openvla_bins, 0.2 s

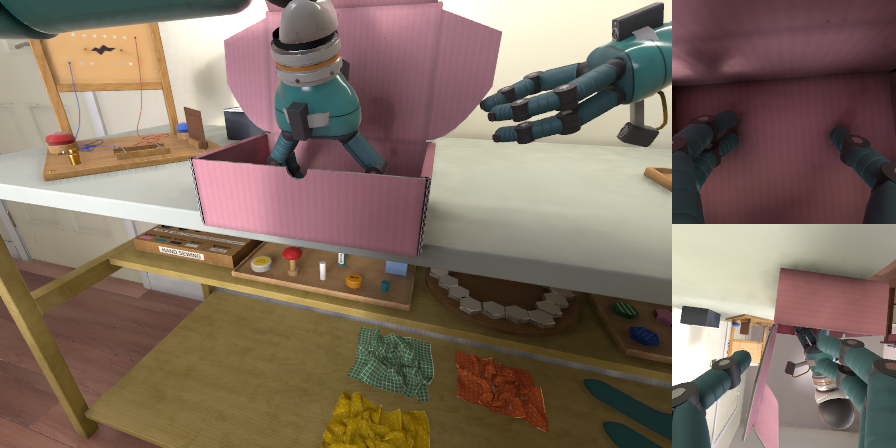R 181 -123 349, -88 23 41, -23 56 -80, 60, tips 0 -39 146, 12 38 146, -12 38 146. L -7 -41 400, 12 66 74, 91 22 -34, 84, tips 0 51 145, 12 -50 147, -12 -50 146. Base. Head 17 25. Camera 936, 0 -90 -43

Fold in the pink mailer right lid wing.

110 130 121 128 128 128 122 128 128 128 128 128 128 128 128 128 128 128 128 128 128 128 179 128 128 128 128 128 128 128 128 128 128 128 128 128 128
